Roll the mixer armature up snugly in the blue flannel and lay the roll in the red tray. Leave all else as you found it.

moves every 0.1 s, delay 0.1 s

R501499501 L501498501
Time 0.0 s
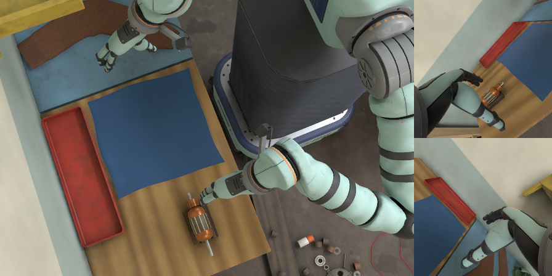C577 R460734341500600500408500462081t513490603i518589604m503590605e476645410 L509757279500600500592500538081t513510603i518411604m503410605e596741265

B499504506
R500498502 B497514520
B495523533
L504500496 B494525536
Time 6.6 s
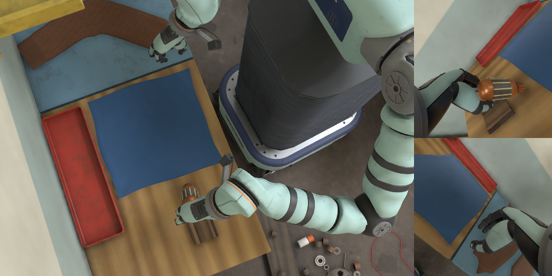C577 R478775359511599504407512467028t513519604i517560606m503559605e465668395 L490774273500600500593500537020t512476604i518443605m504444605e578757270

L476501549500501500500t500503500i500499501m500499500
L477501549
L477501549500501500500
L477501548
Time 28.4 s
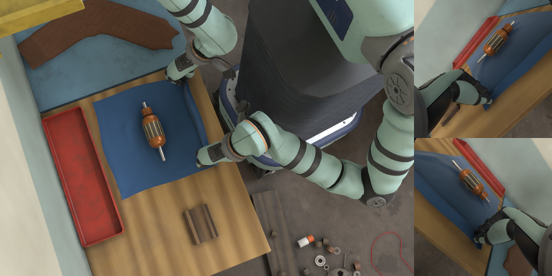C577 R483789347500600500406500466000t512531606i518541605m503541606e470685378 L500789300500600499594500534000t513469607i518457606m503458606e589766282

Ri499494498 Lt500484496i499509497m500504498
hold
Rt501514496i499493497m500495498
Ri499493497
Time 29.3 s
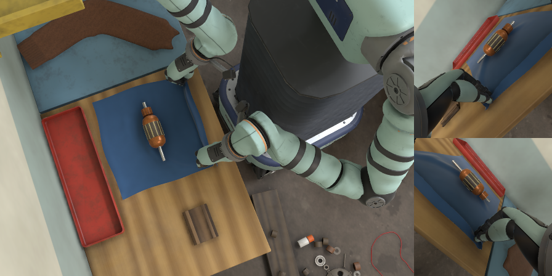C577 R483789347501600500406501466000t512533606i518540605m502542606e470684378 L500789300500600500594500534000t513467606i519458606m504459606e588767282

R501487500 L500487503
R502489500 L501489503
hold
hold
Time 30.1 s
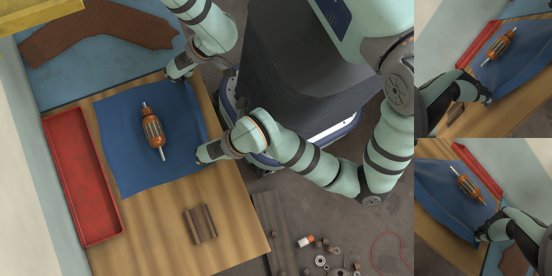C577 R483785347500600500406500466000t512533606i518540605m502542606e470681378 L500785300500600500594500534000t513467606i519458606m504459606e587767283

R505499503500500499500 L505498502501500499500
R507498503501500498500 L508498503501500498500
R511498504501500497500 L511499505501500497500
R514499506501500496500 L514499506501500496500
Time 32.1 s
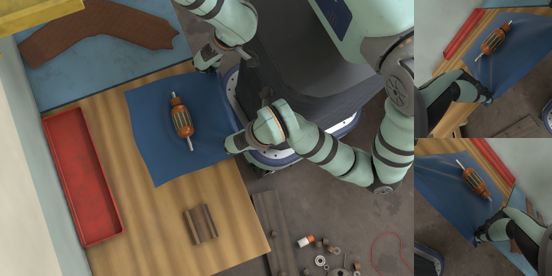C577 R500783353519598507408520467000t512534606i518540605m502542606e469681379 L517783306519598506592480533000t513467606i519458606m504459606e592770289

R477473494500502500500 L475473493
R472474493499502501500 L471474492499501501500
R469478490499501502500 L468478491499501502500
R466484489499500503500 L466484489499501502500
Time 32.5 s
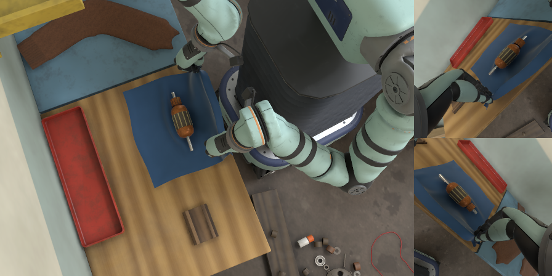C577 R488772349518598505407519469000t512534606i519540605m502542606e467670388 L505772302518598506593481532000t513467606i519458606m504459606e575768289

R465492489499500503500 L465492488499500503500
R465500489499500503500 L465499488499500504500i498509497
R468509490499500503500 L468508489499500504500
R474516492499500503500 L474516491499500503500
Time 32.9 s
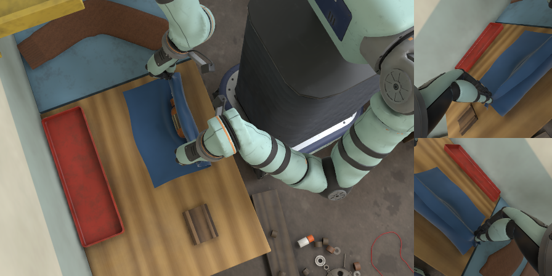C577 R473773344514599504406515468000t512534606i519540605m502542606e465670393 L489772297515599505594484531000t513468606i519458605m504459606e565764285

R484521495 L483521495499500503500
R492523498499500502500 L491523497499500503500
R499522500499500503500 L499522500499500503500
R504519501 L505519501499500503500
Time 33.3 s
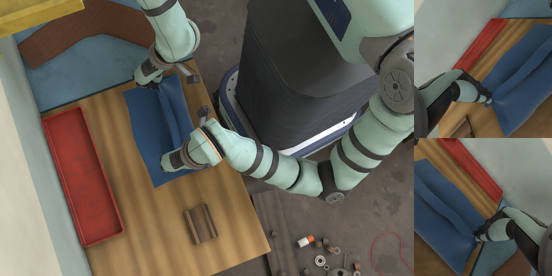C577 R468784342511599504406511468000t512534606i519540605m502542606e464679390 L484784295511599504594488532000t513468606i518458605m504459606e567764284

R509514503499500501500 L509515503
R510510504499500501500 L510511504
R507505503 L507506503500500501500
R503501502
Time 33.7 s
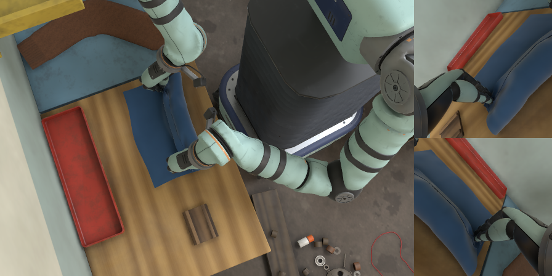C577 R471788343510599503406510468000t512534606i519540605m502542606e464684388 L487788296510599503594490532000t513468606i518458605m504459606e573766285

hold
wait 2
Rt501508498i499499499m501500499 Lt500490497i499503499m500499499
Rt501498499i500508501m501507500 Lt500500499i500494501m499492500
Rt501491499i500510500m501513500 Lt499508498i500486501m500487499
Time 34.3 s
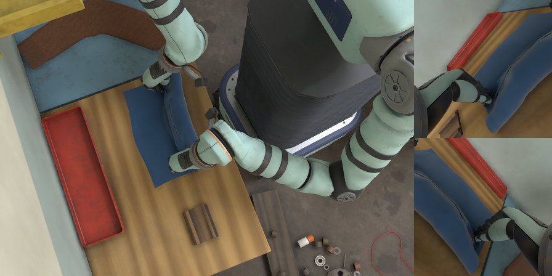C577 R471788343510599503406510468000t511534606i518540605m503543606e464684388 L487788296510599503594490532000t513468606i518458605m504458606e573766285

Rt502490498i500515500m501512499 Lt500509498i499488500m500487500
Lt500509498i499489498m500492500
Ri500508500m500503500 Lt500504499i500495499
Rt500498500 Lt500501500i500498500
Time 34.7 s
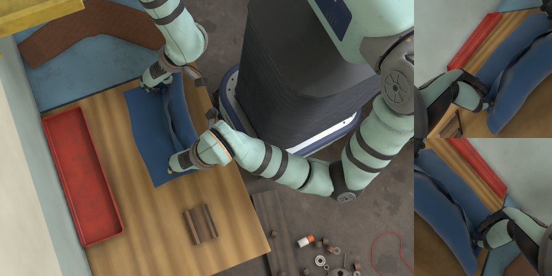C577 R471788343510599503406510468017t513525604i518554605m504555605e464684388 L487788296510599503594490532018t513476604i517446605m504445605e573766285

R501497500 L501496501
R501488501499500502500 L501488501499500502500i500501500
R501477501499500504500i500499500 L501478501498500504500
R501469501499500505500 L501469501498500505500
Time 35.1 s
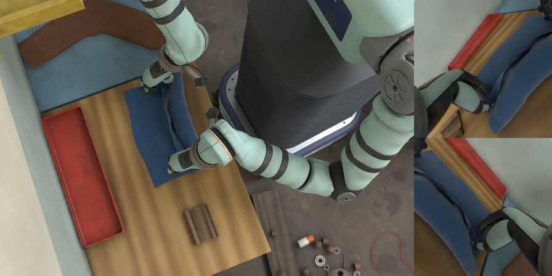C577 R471783343507600502406507468019t513524604i518555605m503555605e464680388 L487783296507600502595493532018t513476604i518445605m503445605e573766284

R501466501498500505500 L501465501499500505500
R501471501498500504500 L501470501499500504500
R501479501499500503500 L501479501499500503500
R501489501500500502500 L501489501
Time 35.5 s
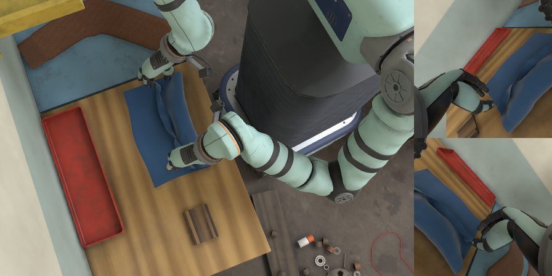C577 R471772343501600499405501468019t513524604i518554605m503555605e467670389 L487772296501600500595499532018t513476604i518445605m503445605e570765284

hold
L500498501
hold
R501498501 Lt507508500i500493500m500493500
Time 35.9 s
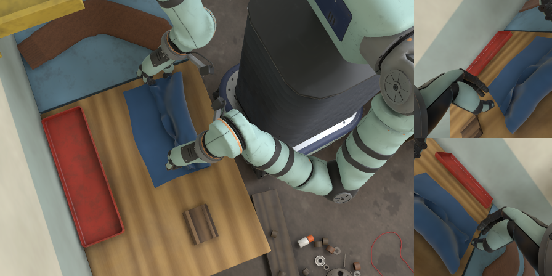C577 R471771343500600500405500468019t513524604i518554605m503555605e467669389 L487771296500600500595500532018t513476604i518445605m503445605e569765284

Lt515522499i500484500m500486500
Lt514528500i500479501m500480503
R500499500 Lt513527497i500479499m500479502
Lt513525493i501479497m500478500
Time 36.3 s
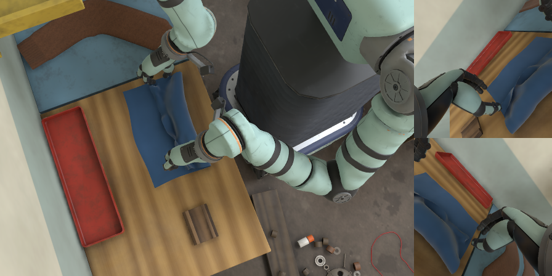C577 R471771343500600500405500468019t513524604i518554605m503555605e467669389 L487771296500600500595500532057t526498605i518428606m503429607e569765284

Lt514523488i502479494m500478497
Lt513519488i503480493m500478495
Lt513511489i502481491m500479493
Lt513504492i502483490m500479491
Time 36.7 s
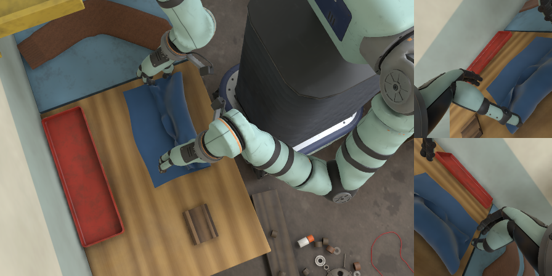C577 R471771343500600500405500468019t513524604i518554605m503555605e467669389 L487771296500600500595500532081t544525592i520400599m503399603e569765284

Lt515500492i501485489m500480488
Lt513499494i501487489m500484490
Lt512498494i501489489m500488492
Lt511498493m500492494
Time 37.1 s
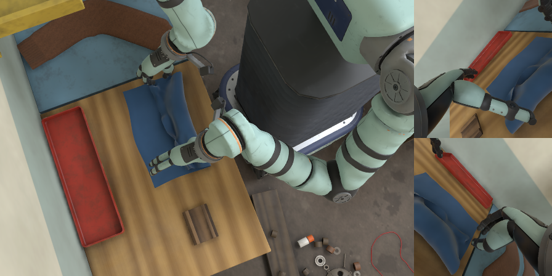C577 R471771343500600500405500468019t513524604i518554605m503555605e467669389 L487771296500600500595500532081t559524585i522385587m503379592e569765284

R499499502t500497500i500503500m500503500 L502499502499500501500t513499490m501494494
R491500506500500499500t500492500i500509500m500508500 L505503510498500505500t513498490
R482501510501500498500t500486500i500514500m500513500 L508506519497500509500t511497491
R477501513501500498500t500483500i500517500m500517500 L510508524496500512500t511498487
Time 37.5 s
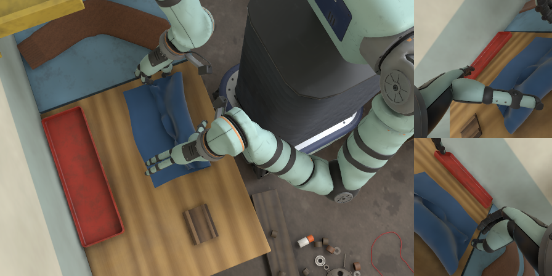C577 R468771344501600500405501468028t513519604i518559605m503560606e465669393 L488772299495600498595505532081t574518577i522380581m504372586e574767286

R476501513500500498500t500481500i500518500m500518500 L511509526495500513500t511499485e525506502
R475501513500500497500t500481500i500518500m500519500 L511510526495500513500t510497487e525504502
R475502513501500497500t500483498i499514499m500517499 L511511525496500513500t508496490e524504504
R475502513501500498500t500489498i500510498 L511511525496500513500t508495489
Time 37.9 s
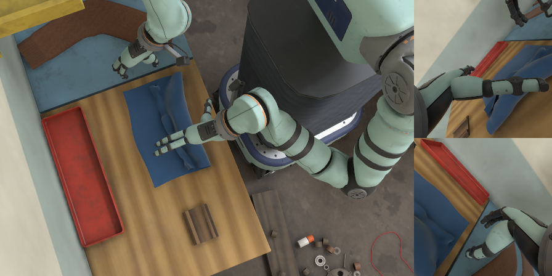C577 R457772350505600501406506468073t513497605i518582606m503582606e462670403 L492776310476597491591526531081t587516561i522379581m504371585e585769288

R476502513501500498500 L511511525496500513500t508494487
R479501511501500498500i500503499 L511510525496500513500t508494486
R482500509501500498500 L510510524496501512500t507494484
R490499505e496505510 L509508521496501511500t505494484
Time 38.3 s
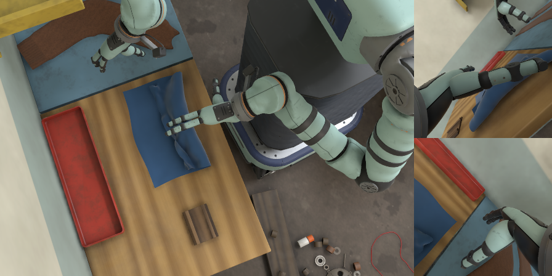C577 R447774355509600503406510468081t513489603i518589604m503590605e460671409 L496781321458589485585545529081t597506548i522379581m504371585e594771292

R498499502e497504506 L507507516497500509500t504497481
Re499502500 L505510509499500505500t502498485
L502513503
L501514500
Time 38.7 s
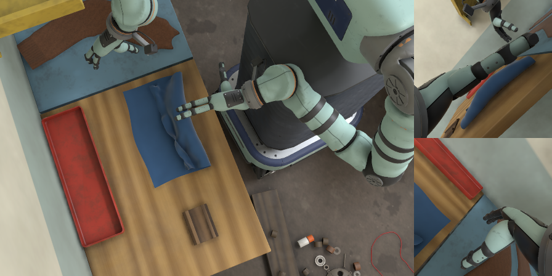C577 R445774356510599503406510468081t513489603i518589604m503590605e459672411 L498786326448584482579555527081t602499529i522379581m504371585e597771293

L501512500
L501511500
L501509500e498499497
L501507500
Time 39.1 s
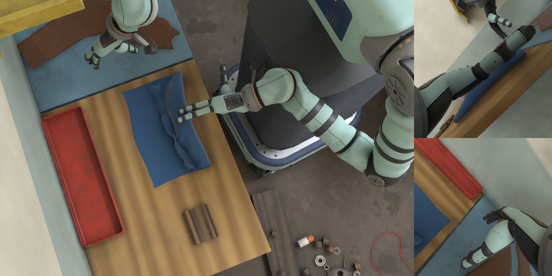C577 R445774356510599503406510468081t513489603i518589604m503590605e459672411 L498792326448584482579554527081t602499526i522379581m504371585e597771293

L500507500
L499509500
L496510499
L483507494
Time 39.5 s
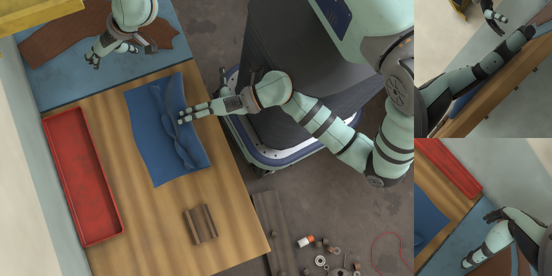C577 R445774356510599503406510468081t513489603i518589604m503590605e459671411 L497796326448584482579555527081t602499526i522378580m504371585e596771293

L469503489e472499495
R500499500 L461501487i500503503e465498494
L459501486e464496495
L458500486501500496500i500503504e462494495
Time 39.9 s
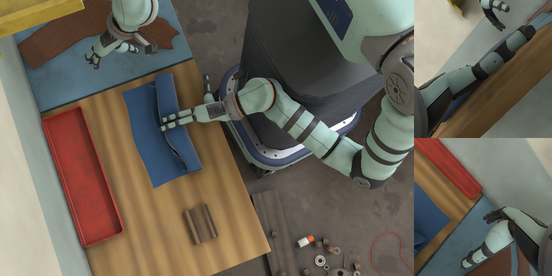C577 R445774356510599503406510468081t513489603i518589604m503590605e459672411 L483797321448584482579555527081t602499526i522378579m504371585e583770291

L459499486502500492500e460492495
L463500487503500490500i501503504e462491496
L469500489503500491500i501504506e468490497
L483498494502500494500i501503504
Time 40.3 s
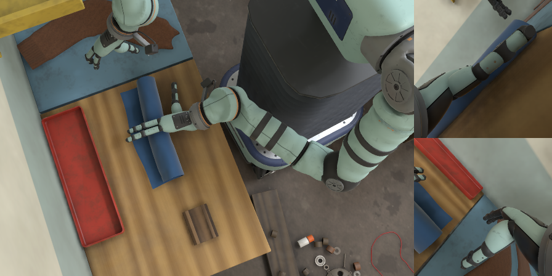C577 R445774356510599503406510468081t513489603i518589604m503590605e459672411 L465797315458590486585544529081t602499526i523381583m504371585e567767290

L495497498i500499500
L500493500
L503489500500500502500i499498497
L511491503498500506500
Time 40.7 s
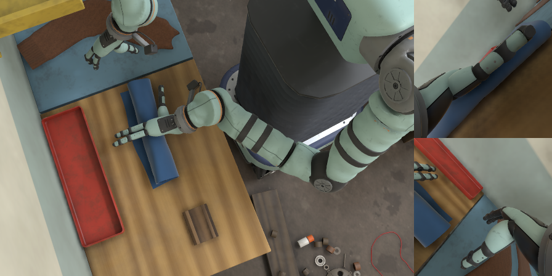C577 R445774356510599503406510468081t513489603i518589604m503590605e459671411 L463795315460591486586542529081t602499526i523381584m504371585e566766289

L519496506496500510500i500498497
L527498509497500510500i500497496
L532498511498500507500e528506501
L529499510
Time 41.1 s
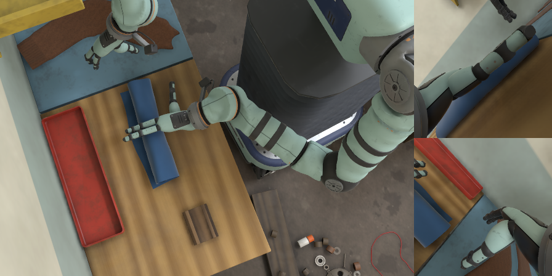C577 R445774356510599503406510468081t513489603i518589604m503590605e459671411 L472793317450585483580553528081t602499526i522381584m504371585e577769290

L522499508
L513499505
hold
hold
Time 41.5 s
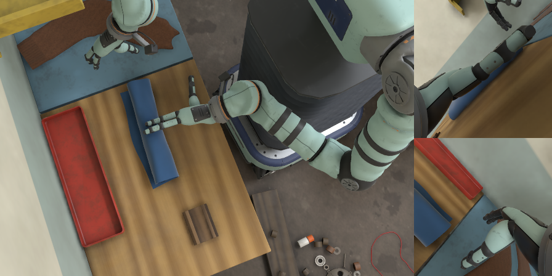C577 R445774356510599503406510468081t513489603i518589604m503590605e459671411 L480793320448584482579555527081t602499526i522380583m504371585e582770291

hold
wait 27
Li500499499
hold
hold
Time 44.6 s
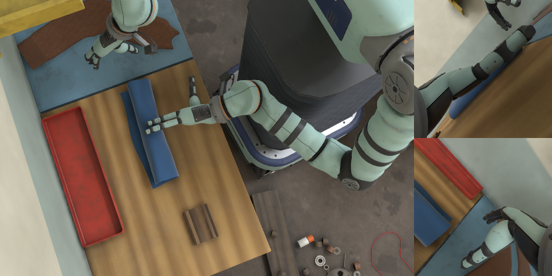C577 R445774356510599503406510468081t513489603i518589604m503590605e459671411 L479793320448584482579555527081t602499526i522379581m504371585e582770291

Li500501500
hold
hold
hold
hold
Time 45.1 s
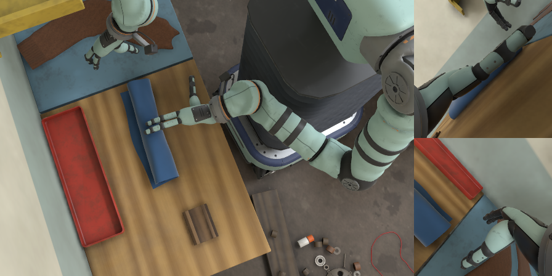C577 R445774356510599503406510468081t513489603i518589604m503590605e459671411 L479793320448584482579555527081t602499526i522380581m504371585e582770291

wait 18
L501506500
L499512500
L489509497
L478504492i501501502e478496496
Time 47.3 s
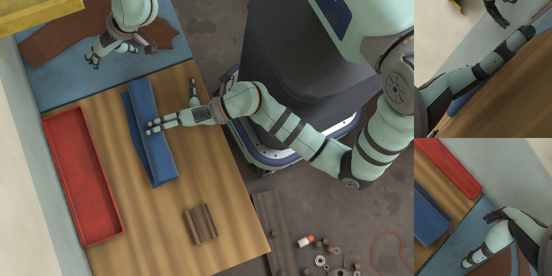C577 R445774356510599503406510468081t513489603i518589604m503590605e459671411 L477797319448583482579555527081t602499526i522377578m504370584e581770291

L468502489i501504506e470493494
L463501487i501505507
L462500487501501498500
L462501487501501496500i499506508
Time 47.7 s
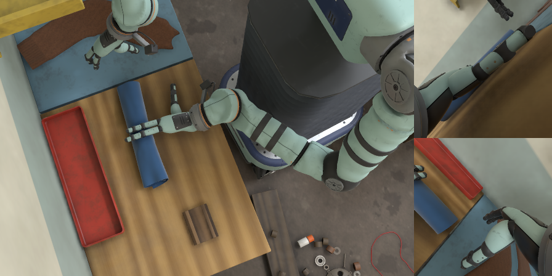C577 R445774356510599503406510468081t513489603i518589604m503590605e459672411 L464797315448583482579555527081t602499526i523376578m504371585e567767290

L466503488502500493500i500504505
L472503490502500492500i500502503e469485498
L484500494501500494500i500501501
L496497498
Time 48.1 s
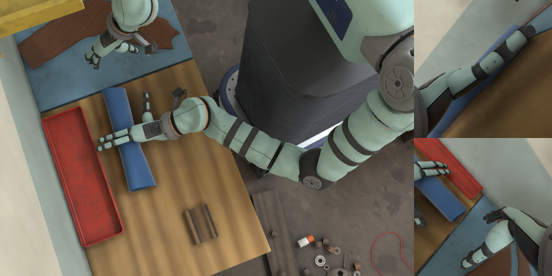C577 R445774356510599503406510468081t513489603i518589604m503590605e459672411 L450797310454588484583548528081t602499526i523379581m504371585e556761289

L501491500
L502485500501500500500i500499498
L501479499506501496500
R501498498499500500500 L500476497511502492500
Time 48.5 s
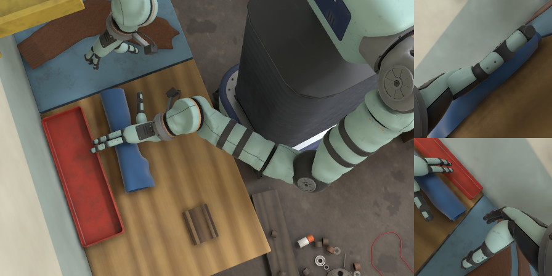C577 R445774356510599503406510468081t513489603i518589604m503590605e459671411 L450793310457589487584545529081t602499526i522381583m504371585e555760288

R501496486495501499500 L501476494514502490500
R500494474490501498500 L503477490514502489500
R500492467487501497500 L505479486514502489500e494482478
R501491464486501497500 L506481484514502489500
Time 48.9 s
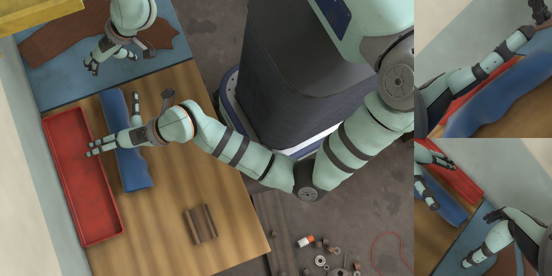C577 R445772348512599493406509468081t513489603i518589604m503590605e459674410 L451783307471595506591526534081t602499526i522381583m504371585e553754280

R501492463486501497500 L506481482514502489500
R500492463486501497500 L506481482515503489500
R500492468487501498500 L506483483514503490500
R501493475490501498500 L506485485512502491500
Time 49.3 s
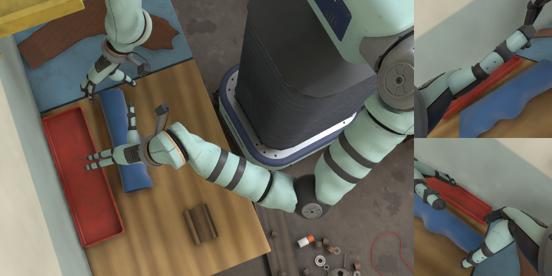C577 R445769329517594472406507468081t513489603i518589604m503590605e457680408 L454775299489595530594501533081t602499526i522381583m504371585e552747272

R501495486494500499500 L504489491507501495500
R501497496497500500500 L502495497503500498500
hold
R501499501
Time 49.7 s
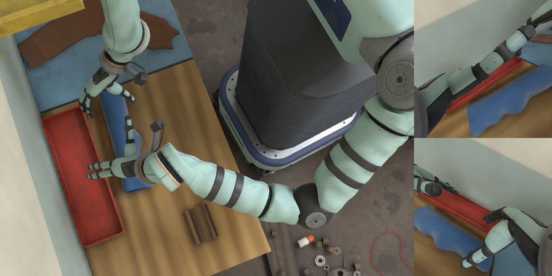C577 R445768325517593467405506468081t513489603i518589604m503590605e457682407 L455773297494593537595494532081t602499526i522381583m504371585e551744270

hold
hold
Lt499502506i500501501m499507507
Lt489511533i496523518m499533519
Lt469516554i496527519m499533518
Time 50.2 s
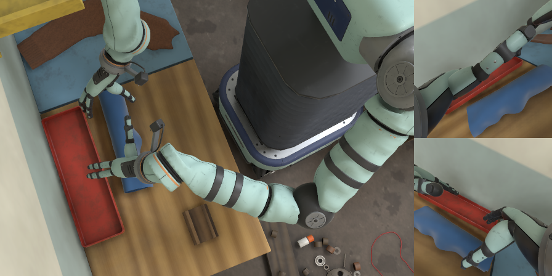C577 R445768325517593466405506468081t513489603i518589604m503590605e457682407 L455773297494593537595494532081t602500529i522382585m504375589e551744270

Lt445514561m500528511
Lt423504547i498511506m500514504
Li499506503
Lt464494510
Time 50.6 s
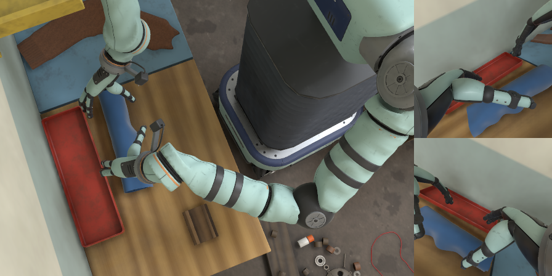C577 R445768325517593466405506468081t513489603i518589604m503590605e457682407 L455773297494593537595494532081t529515601i518408603m503409605e551744270

hold
Lt493498501
hold
hold
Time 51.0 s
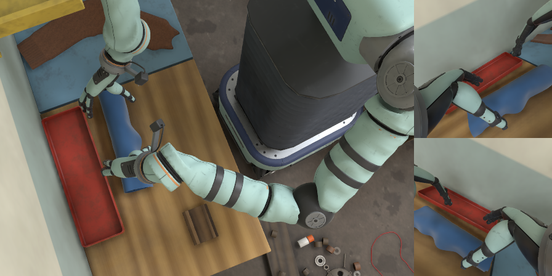C577 R445768325517593466405506468081t513489603i518589604m503590605e457682407 L455773297494593537595494532081t515511603i518411604m503410606e551744270

hold
hold
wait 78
R504510492498500499500t500508501i500493501m500496500 L498506510502500500500t500496501i500502501m500503500
R507522484496500498500t500510501i500490501m500494500 L495515519504500500500t500494501i500505501m500505500
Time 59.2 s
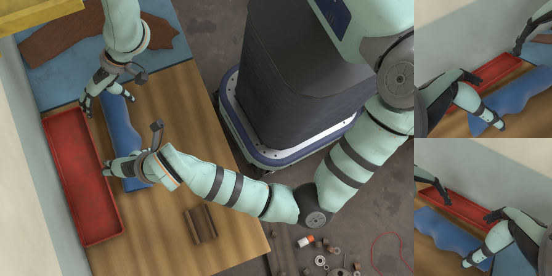C577 R446770324518592466405507468081t513491603i518588604m503589605e457684406 L455774299494592538595493532081t513510603i518411604m503411606e551745271

R507526482496501498500i500492501m500494500 L494518518505500500500
R506526485496501498500m500494500 L495517514504500501500i500505501m500504500
R505523490m500495500 L498516509i500505500m500504500
R504519496e502518492 L501515504t499498500m500504500
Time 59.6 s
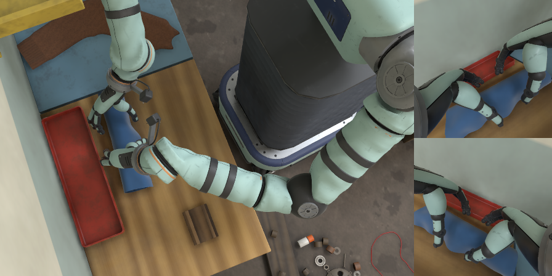C577 R448782317521590461405508468069t513499604i518580605m503581605e457696401 L452782305493590543595492531075t513505604i518418606m503416605e550749276

R502517499e502515494 L502515502m500504500
R501515500e502515496 L501513501t500498500
R501508501 L500507500t500499499
Lt500494501i500505501m500503500
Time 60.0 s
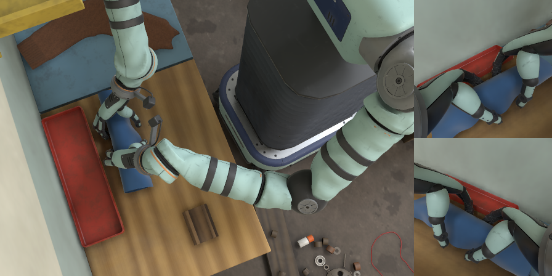C577 R448788316520590461405508468068t513499604i518580605m504580604e458701400 L452788305493590543595492531069t513502605i517421605m504420605e550751277

Rm500500501 Lt500485501i500510501m500506500
Lt500500499i500499500m499500500
Rt500505500i500497500m500496501 Lt500503499i500498499m499503500
Rt500511500i500491500m499491500 Lt500501499i500501499m499507500
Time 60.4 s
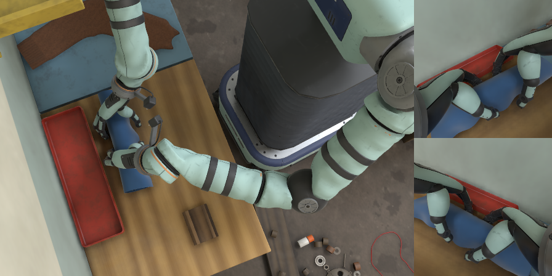C577 R448788317520590461405507469067t513500604i518579605m504580605e458702400 L452788305493590543595493531062t513497605i517424606m504422605e550751277

Rt500514500i500487500m499488500 Lt500492499i500509499m500512500
Rt500513500i500488500m499488500 Lt500489500i500511500
R501500501t500512500i500488500m500488500 L502500501t500489500i500512500m500512500
Rt500510500i500488500m500488500 Lt500488500i500512500m499512500
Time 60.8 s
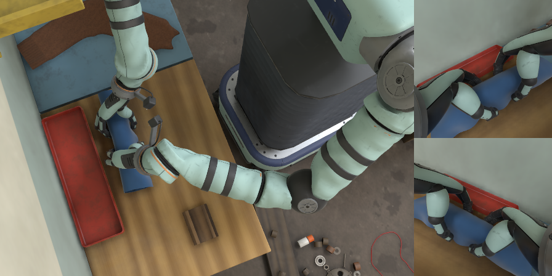C577 R448788316520590461405507468041t513514604i518566605m504568605e458702400 L452788305493590543595493531042t513488604i517434605m504433605e550751277

Rt500509500i500489500m500488500 Lt500490500i500510500m499511501
Rt501502499i500497499m500501500 Lt500499500i500501500m500501501
Rt501509499i500493499m500501500 Lt500494499i500505499m500501500
Rt501512498i500491498m500500499 Lt501489498i500508498m500503498
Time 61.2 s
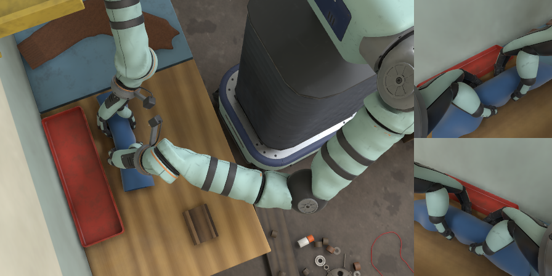C577 R448788317520590461405508469037t513514605i518565606m504561604e458702400 L452788305493590543595493531039t513488605i517436606m504438606e550751277

Rm500499500 Lm500503499
hold
hold
R501487501 L501487500
